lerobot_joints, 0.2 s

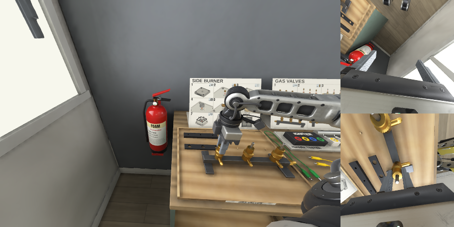R joints 26 92 -29 126 -90 87 159, 312 -374 106, 0 0 -100, -83 56 0, 24. L joints 147 3 -133 44 -27 111 -150, 455 100 477, 0 0 -100, 0 100 0, 110. Torso joints 428. Base. Head -29 32. Camera 119 -43 463, 75 -41 -52, -48 -88 0
{"right_j1.pos": 26.1, "right_j2.pos": 92.4, "right_j3.pos": -28.7, "right_j4.pos": 125.9, "right_j5.pos": -89.9, "right_j6.pos": 86.8, "right_j7.pos": 158.9, "right_grip.pos": 22, "left_j1.pos": 147.1, "left_j2.pos": 3.1, "left_j3.pos": -133.4, "left_j4.pos": 44.2, "left_j5.pos": -27.2, "left_j6.pos": 111.3, "left_j7.pos": -149.9, "left_grip.pos": 100, "t1.pos": 427.6, "forward.pos": 0.0, "left.pos": 0.0, "turn_left.pos": 0.0, "pan.pos": -28.7, "tilt.pos": 31.6}

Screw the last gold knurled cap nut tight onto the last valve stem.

{"right_j1.pos": 26.0, "right_j2.pos": 92.4, "right_j3.pos": -28.7, "right_j4.pos": 125.9, "right_j5.pos": -89.9, "right_j6.pos": 86.7, "right_j7.pos": 162.7, "right_grip.pos": 35, "left_j1.pos": 147.1, "left_j2.pos": 3.1, "left_j3.pos": -133.4, "left_j4.pos": 44.2, "left_j5.pos": -27.2, "left_j6.pos": 111.3, "left_j7.pos": -149.9, "left_grip.pos": 100, "t1.pos": 427.6, "forward.pos": 0.0, "left.pos": 0.0, "turn_left.pos": 0.0, "pan.pos": -28.7, "tilt.pos": 31.6}
